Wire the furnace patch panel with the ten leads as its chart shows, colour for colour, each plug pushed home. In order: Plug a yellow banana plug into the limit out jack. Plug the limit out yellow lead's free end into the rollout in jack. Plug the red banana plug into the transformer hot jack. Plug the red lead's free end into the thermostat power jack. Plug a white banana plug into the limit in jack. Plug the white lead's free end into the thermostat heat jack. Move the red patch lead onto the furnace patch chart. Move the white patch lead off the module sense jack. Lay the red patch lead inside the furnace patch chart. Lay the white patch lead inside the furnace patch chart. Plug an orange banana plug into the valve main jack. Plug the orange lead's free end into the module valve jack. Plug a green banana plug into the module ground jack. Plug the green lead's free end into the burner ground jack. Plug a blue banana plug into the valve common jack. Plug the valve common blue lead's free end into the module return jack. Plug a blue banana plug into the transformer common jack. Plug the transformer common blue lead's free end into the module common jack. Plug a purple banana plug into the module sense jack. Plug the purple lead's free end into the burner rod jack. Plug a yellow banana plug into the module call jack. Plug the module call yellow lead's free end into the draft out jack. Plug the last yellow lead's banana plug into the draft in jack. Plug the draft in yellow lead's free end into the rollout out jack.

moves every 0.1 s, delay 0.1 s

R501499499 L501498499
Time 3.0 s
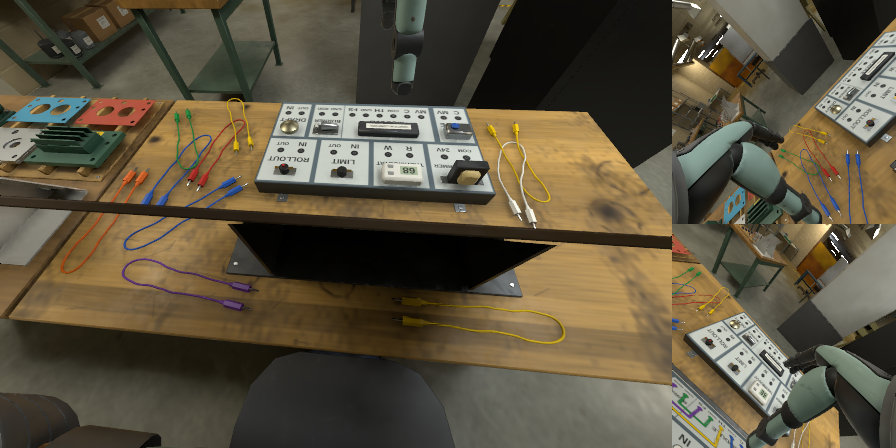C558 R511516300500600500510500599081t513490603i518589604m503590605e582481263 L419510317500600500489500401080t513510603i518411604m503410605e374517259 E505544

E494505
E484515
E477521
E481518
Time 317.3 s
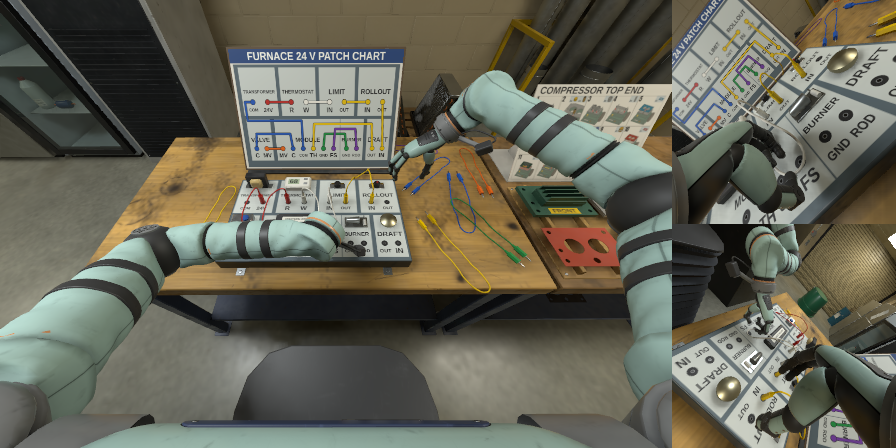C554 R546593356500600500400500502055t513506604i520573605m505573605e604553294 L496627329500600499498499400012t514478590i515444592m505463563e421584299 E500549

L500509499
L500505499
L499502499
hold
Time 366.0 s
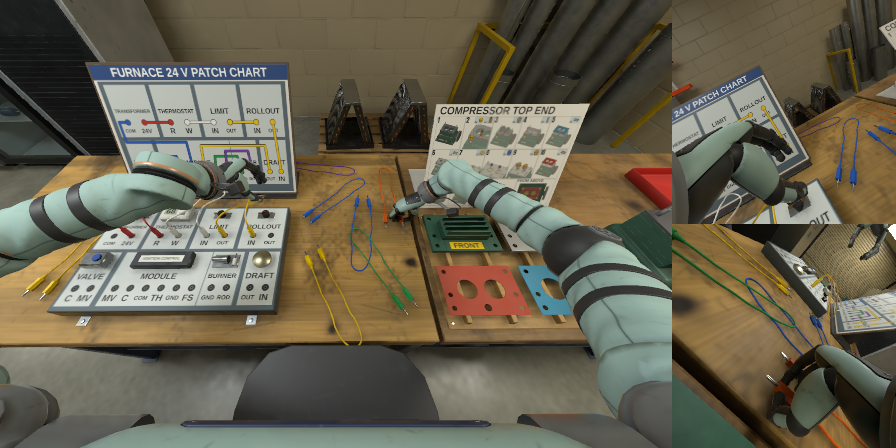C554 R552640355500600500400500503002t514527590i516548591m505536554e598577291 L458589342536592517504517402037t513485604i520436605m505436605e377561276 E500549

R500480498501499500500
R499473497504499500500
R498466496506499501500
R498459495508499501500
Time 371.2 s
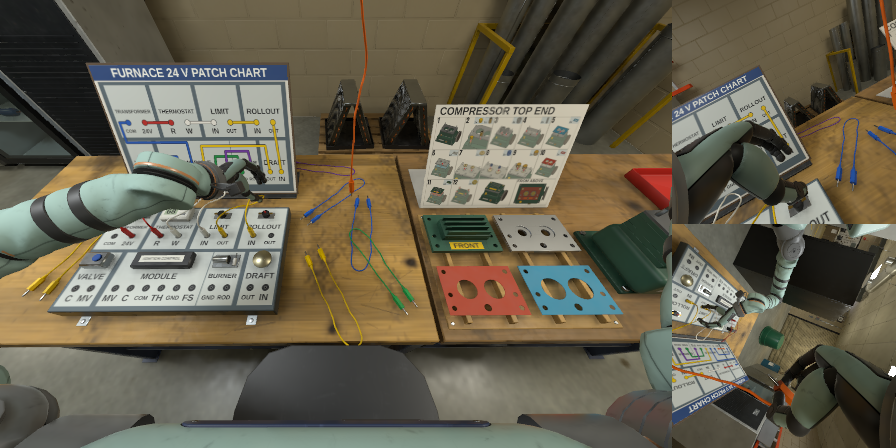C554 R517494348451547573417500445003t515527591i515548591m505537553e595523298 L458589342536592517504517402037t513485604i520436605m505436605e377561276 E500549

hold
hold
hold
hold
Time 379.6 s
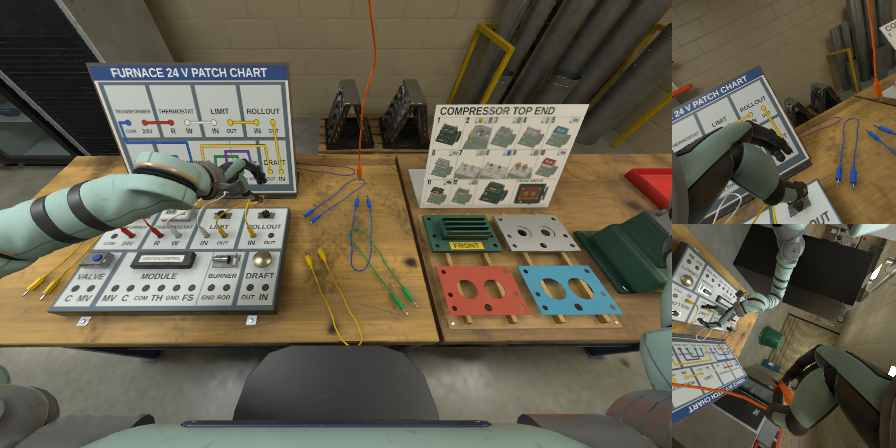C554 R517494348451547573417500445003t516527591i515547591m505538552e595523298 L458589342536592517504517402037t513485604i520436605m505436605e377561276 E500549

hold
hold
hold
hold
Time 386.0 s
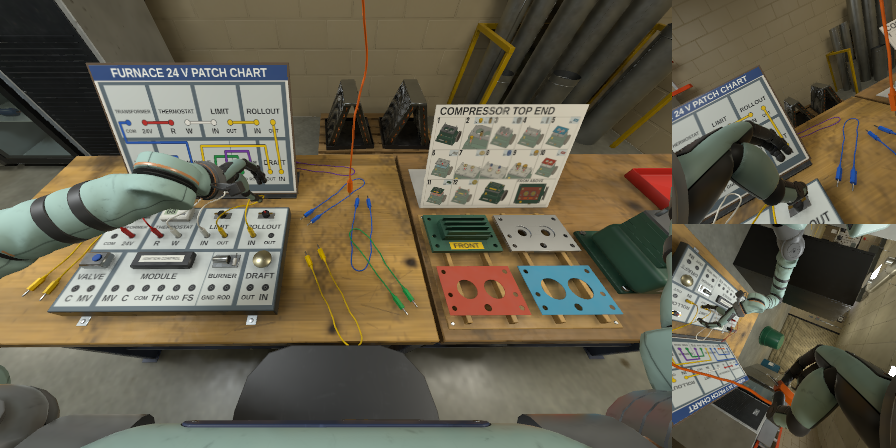C554 R517494348451547573417500445003t515527591i515548591m505538552e595523298 L458589342536592517504517402037t513485604i520436605m505436605e377561276 E500549

hold
hold
hold
hold
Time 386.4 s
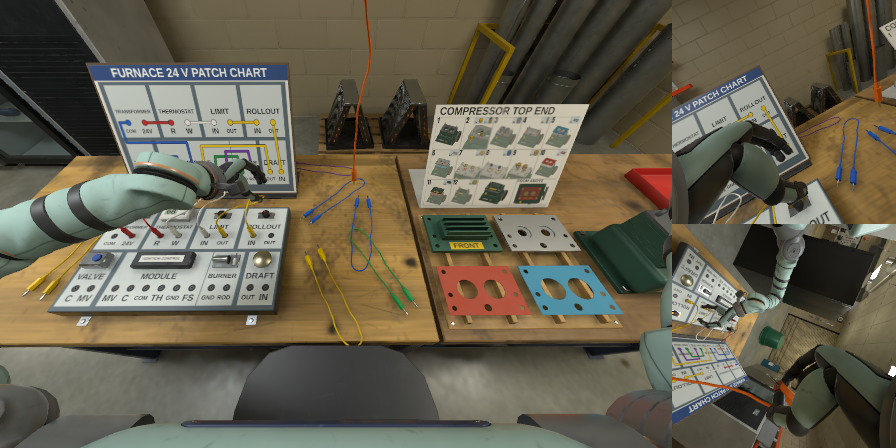C554 R517494348451547573417500445003t515527591i515548591m505538552e595523298 L458589342536592517504517402037t513485604i520436605m505436605e377561276 E500549

hold
hold
hold
hold
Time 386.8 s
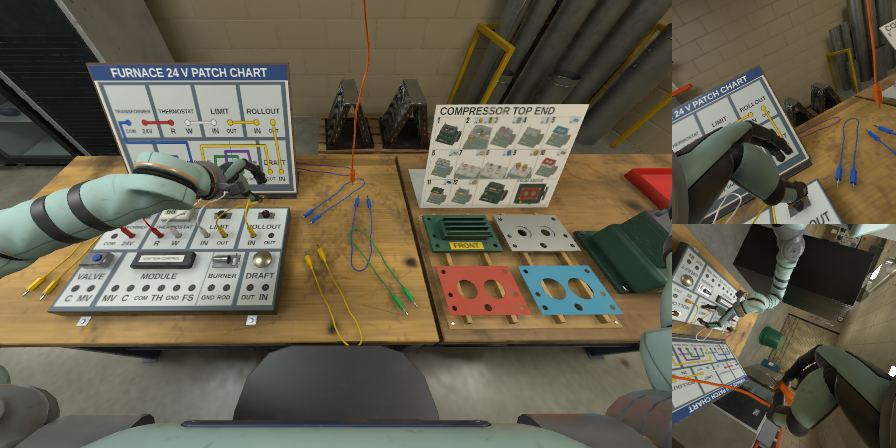C554 R517494348451547573417500445003t515527591i515548591m505538552e595523298 L458589342536592517504517402037t513485604i520436605m505436605e377561276 E500549

hold
hold
hold
hold
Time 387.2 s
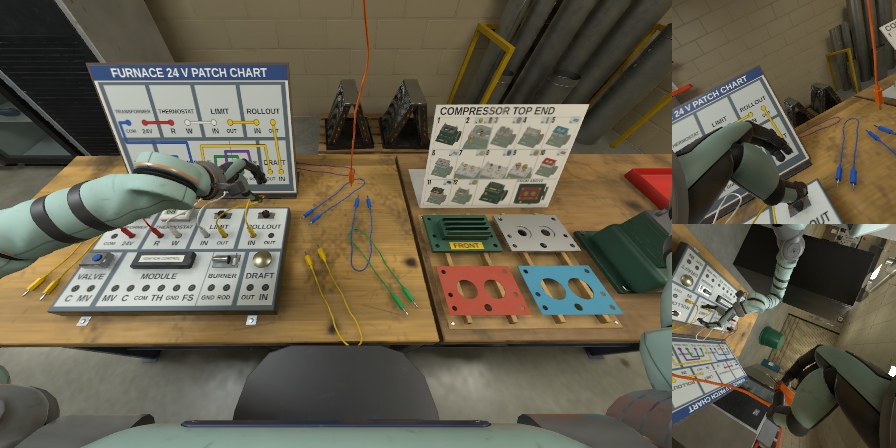C554 R517494348451547573417500445003t515527591i515548591m505538552e595523298 L458589342536592517504517402037t513485604i520436605m505436605e377561276 E500549

hold
hold
hold
hold
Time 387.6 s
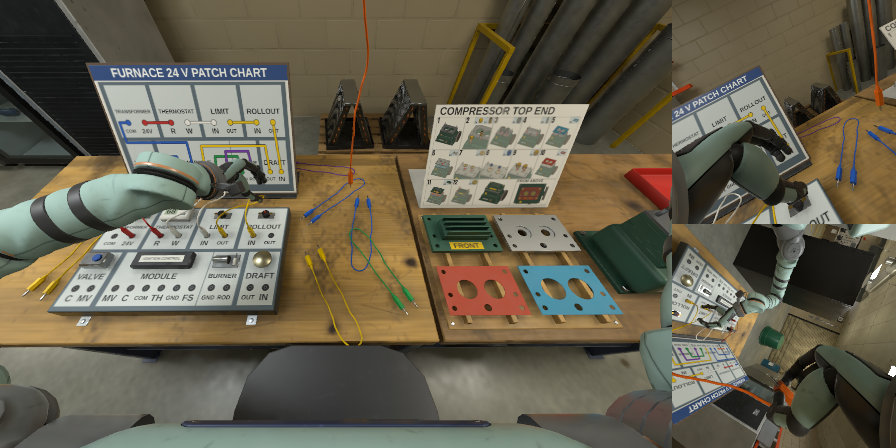C554 R517494348451547573417500445003t515527591i515548591m505538552e595523298 L458589342536592517504517402037t513485604i520436605m505436605e377561276 E500549

hold
hold
hold
hold
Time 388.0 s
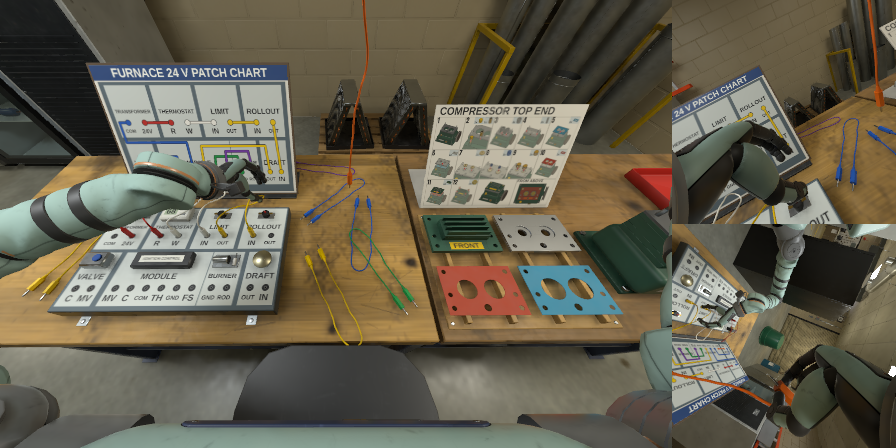C554 R517494348451547573417500445003t515527591i515548591m505538552e595523298 L458589342536592517504517402037t513485604i520436605m505436605e377561276 E500549

hold
hold
hold
hold
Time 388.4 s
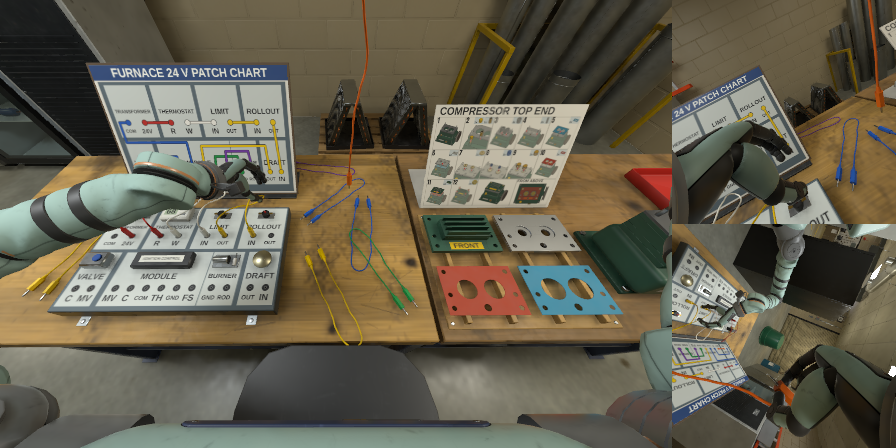C554 R517494348451547573417500445003t515527591i515548591m505538552e595523298 L458589342536592517504517402037t513485604i520436605m505436605e377561276 E500549

hold
hold
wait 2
L511500503t500498500i500502500m500502500
L522501508t500496500
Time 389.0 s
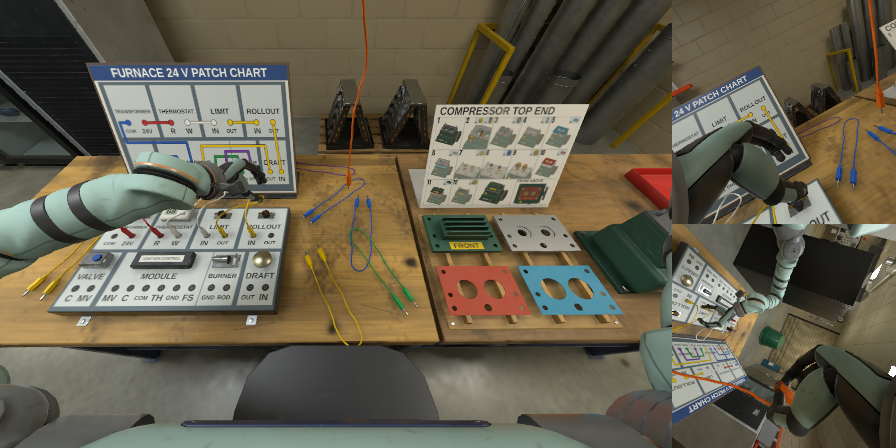C554 R517494348451547573417500445003t515527591i515548591m505538552e595523298 L458589342536592518505517402037t513485604i520436605m505436605e377561276 E500549

L533503513t500498500m500501500
L542504516
Rt501507497 L547505517t500501500
R501498498 L547505517500500500500
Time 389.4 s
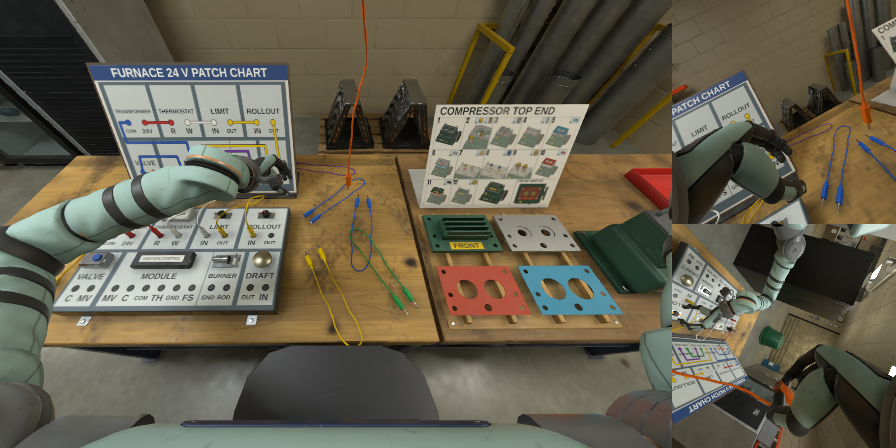C554 R517494348451547573417500445003t515527591i515548591m505538552e595523298 L474592349536592517504517401033t513483604i520438605m505438605e389567288 E500549

L546504516
L546503516t500498500i500502500m500502500
L542503513t500495500
L536502510t500498500
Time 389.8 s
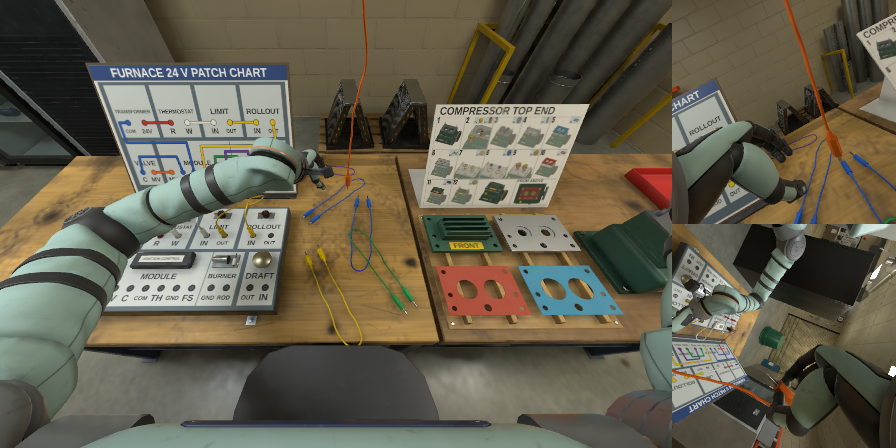C554 R517494348451547573417500445003t515527591i515548591m505538552e594523298 L495594356535592516504516401032t513483604i520439605m505438605e408572300 E500549

L529501505t500495499i500503499m500503499e527499511
L523499501t500501500i501500500m500501500
L516498500
L511498499i500499501
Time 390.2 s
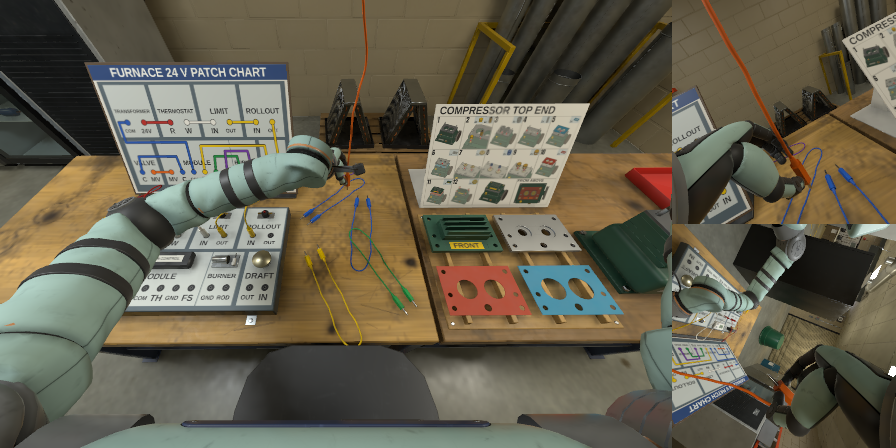C554 R517494347451547573417500445003t515527591i515548591m505538552e594522297 L507595358535592517504516401026t513480604i520441605m505441605e421572305 E500549

hold
L501498499
Lt500497500i500504500m500503500
Lt500495500i500507499m500505500
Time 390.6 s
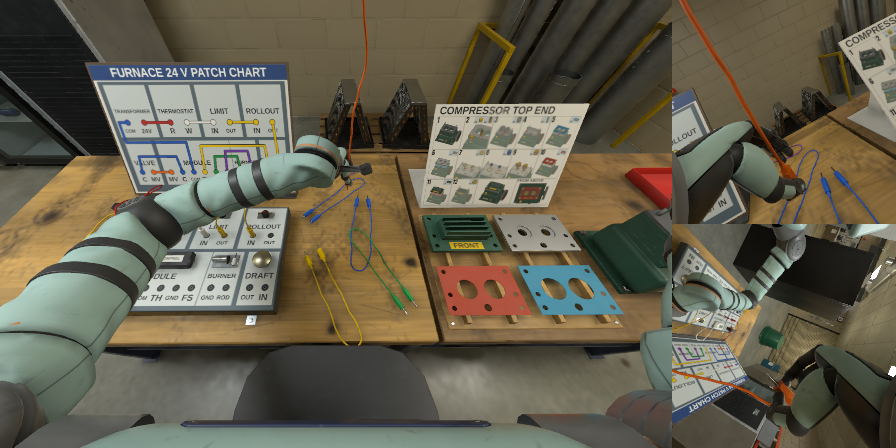C554 R517494347451547573417500445003t515527591i515548591m505538552e594522297 L509595358536592517504516401029t513481604i520440606m505440605e424573306 E500549

Lt500495500i500507499
Lt500496500i500506500m500505500
Lt500496500i500504500m500505500
Lt500496500i500504500m500505500
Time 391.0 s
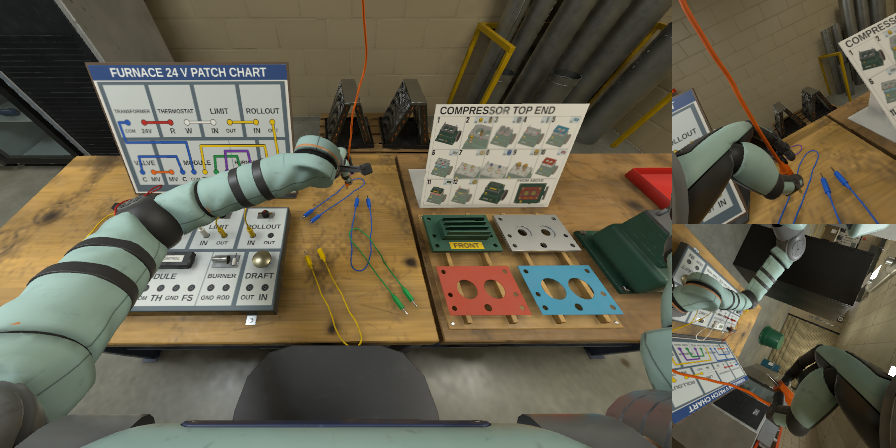C554 R517494347451547573417500445003t515527591i515548591m505538552e594522297 L509595358536592517504516401017t513476604i520448605m505446605e424573306 E500549

Lt500496500i500505500m500505500
Lt500496500i500505500m500505500
Lt500496500i500505500m500505500
Lt500495500i500506500m500505500
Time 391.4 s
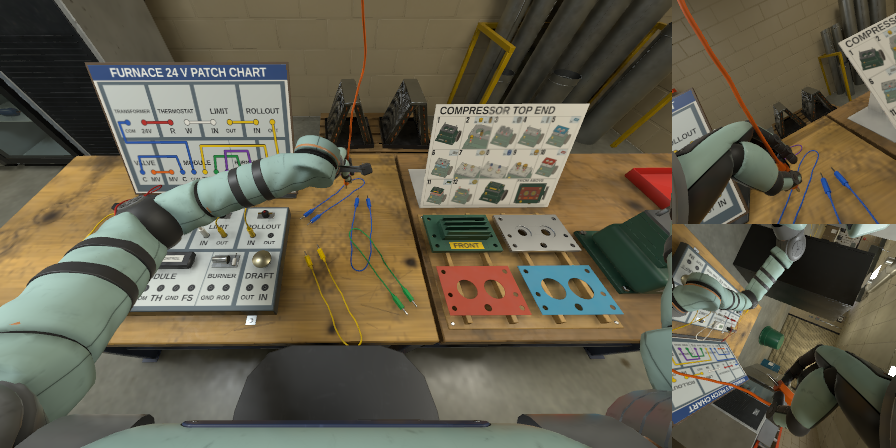C554 R517494347451547573417500445003t515527591i515548591m505538552e594522297 L509595358536592517504516401007t513472605i520453606m505452605e424573306 E500549

Lt500495500m500505500
Lt500499499i500501499m500501499
Lt500493498i499505498m500504498
Lt501488496i498507497m499506497
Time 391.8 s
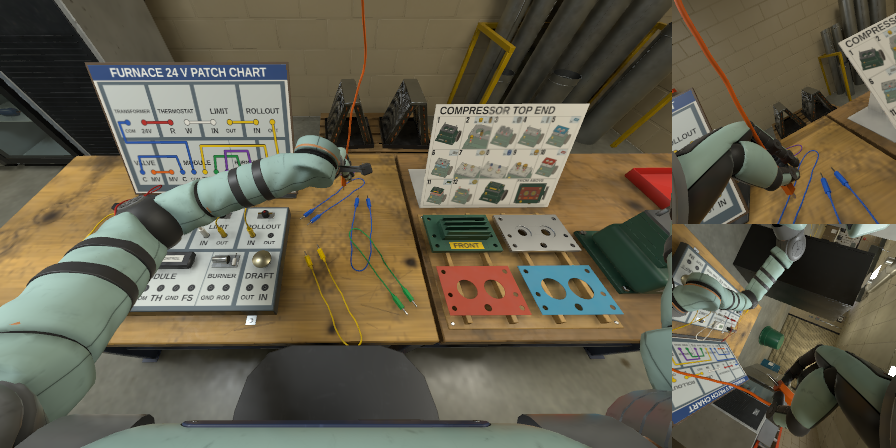C554 R517494347451547573417500445003t515527591i515548591m505538552e594522297 L509595358536592517504516401000t513468604i520458606m505456605e424573306 E500549

Lt501484495i498507497m499508497
hold
Lt502486494
Lt503485494m500506497
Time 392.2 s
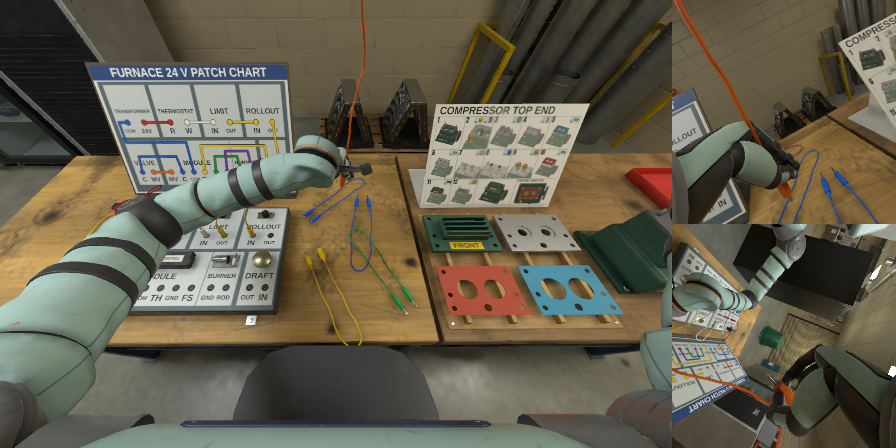C554 R517494347451547573417500445003t515527591i515548591m505538552e594522297 L509595358536592517504516401000t512465604i519462604m505459604e424573306 E500549

hold
Lt503486494i499503498m499506497
Lt502493497i501496501m499501499
Lt501507500i502487502m500489501
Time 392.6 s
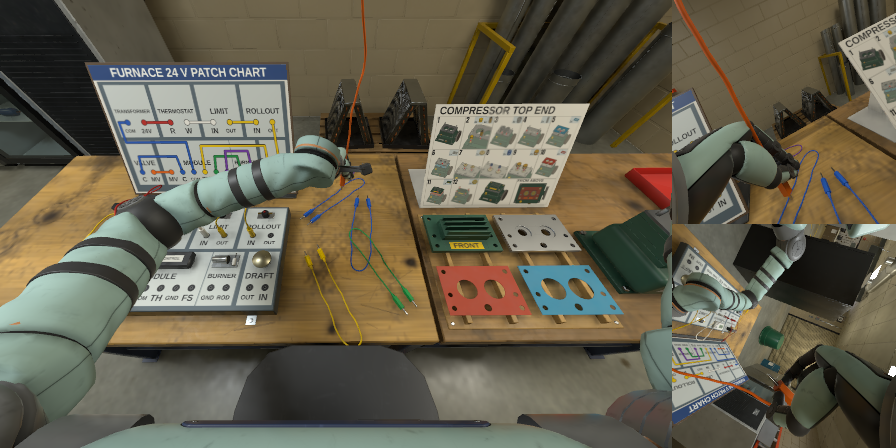C554 R517494347451547573417500445003t515527591i515548591m505538552e594522297 L509595358536592517504516401000t512464604i519462604m505460604e424573306 E500549

Lt501517501i502478502m501482501
Lt500518501i500482501
Li499487499m500488500
hold
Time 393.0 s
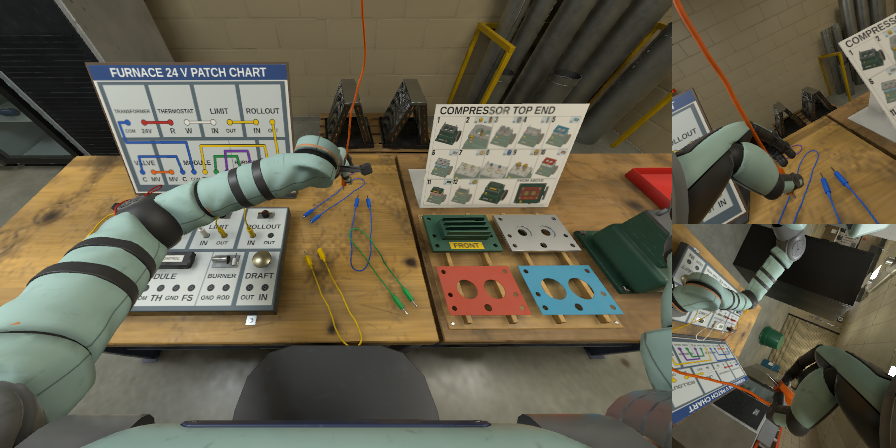C554 R517494347451547573417500445003t515527591i515548591m505538552e594522297 L509595358536592517504516401023t513479604i521442607m506443605e424573306 E500549

hold
hold
Lt500501500
L499499498t500502500i500498500m500498500
L495499498t500503500i500497500m500497500
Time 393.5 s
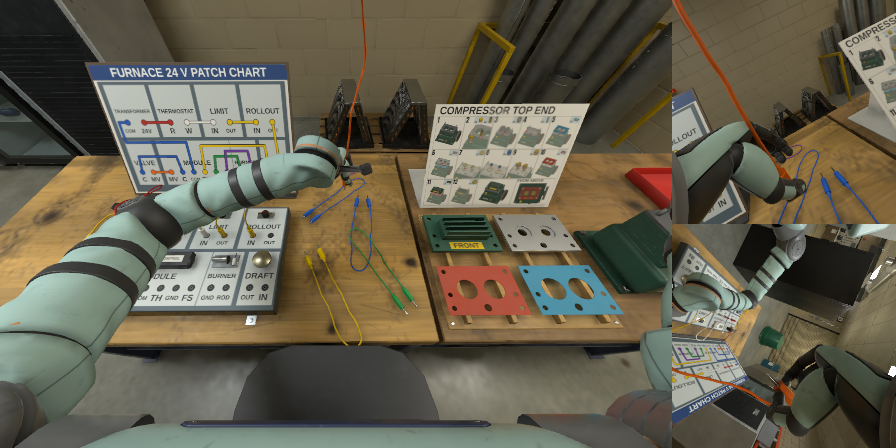C554 R517494347451547573417500445003t515527591i515548591m505538552e594522297 L509595358536592517504516401031t513483604i520439605m506439605e424573306 E500549

L489498499
L480498499
L473499499499501500500
L470499499
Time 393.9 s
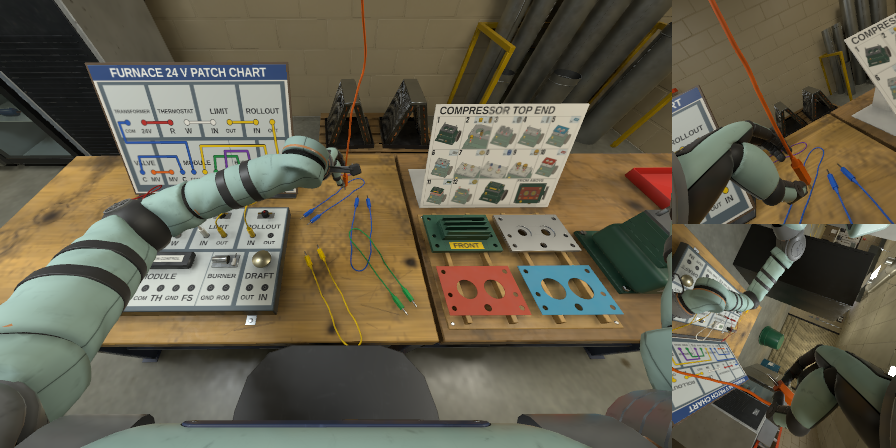C554 R517494347451547573417500445003t515527591i515548591m505538552e594522297 L503595358536592517504516401036t513485604i520436605m506436605e419573304 E500549

L471499499
L479498499
L487498499
hold
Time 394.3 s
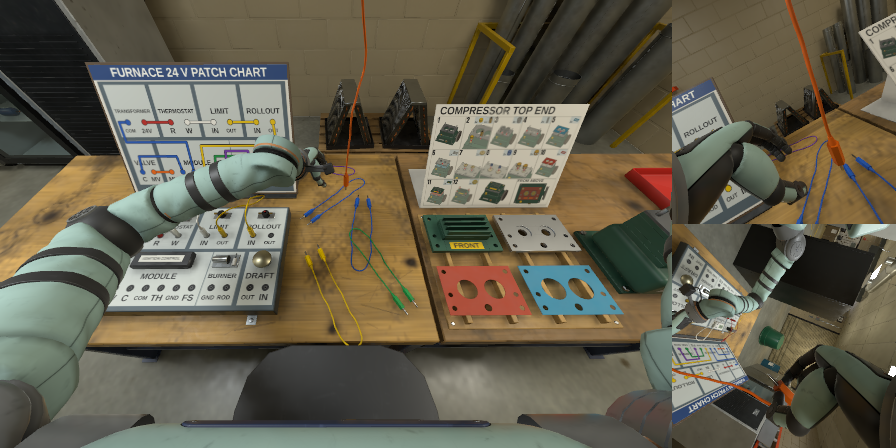C554 R517494347451547573417500445003t515527591i515548591m505538552e595523298 L492595359536592516504516401036t513485604i520436605m506436605e410572301 E500549

L499499499
hold
hold
L507498497t500499500
L515497495t500495500i500502500m499502500
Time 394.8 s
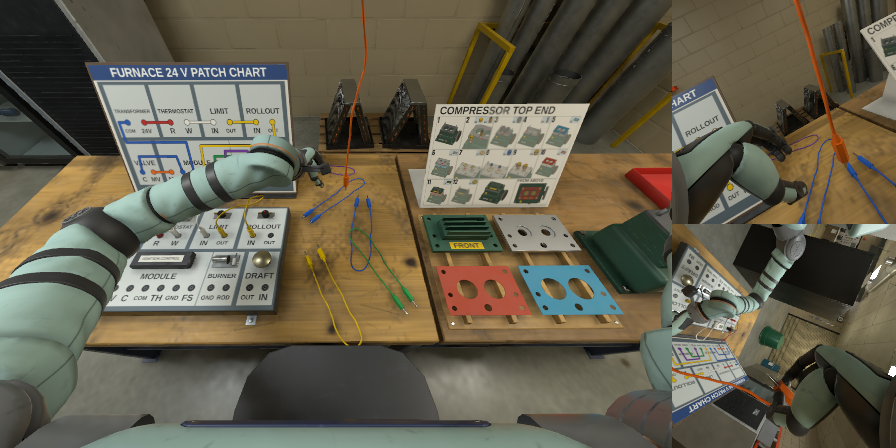C554 R517494348451547573417500445003t515527591i515548591m505538552e594522297 L491595359536592516504516401036t513485604i520436605m506436605e408572300 E500549

L521497494501500500500t500497500
L524497495t500497500e520499509
L522497496t501491498i500505499m500504499
L518498498t500499500i500501500m501500500
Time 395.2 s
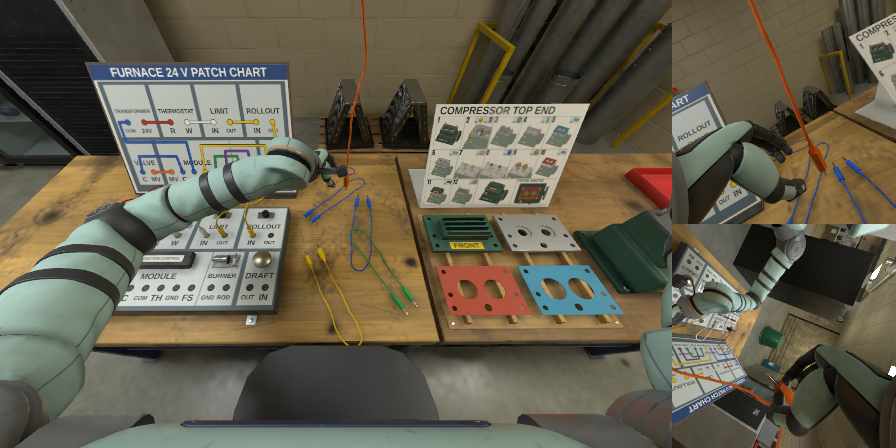C554 R517494347451547573417500445003t515527591i515548591m505538552e594522298 L500594357536592517504516401031t513482604i520438605m505438605e415573303 E500549

L513498499t500494499i500504500m500503500
L509498499t499504501i500500501m500500501
hold
Li500499500
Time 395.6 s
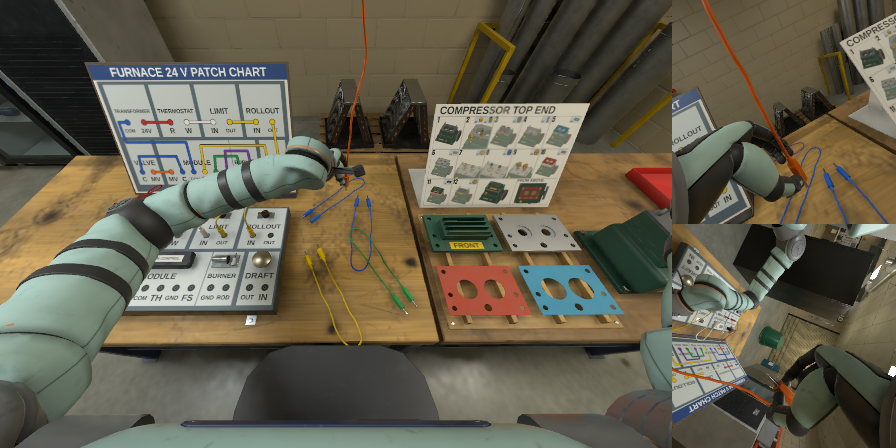C554 R517494347451547573417500445003t515527591i515548591m505538552e594522297 L506594356536592517504516401024t513477604i520441605m505440605e421573305 E500549

Lt500498500i500504500m500503500
Lt500495500i500506500m500505500
Li500506500m500505500
L500499498t500496500i500507500m500505500
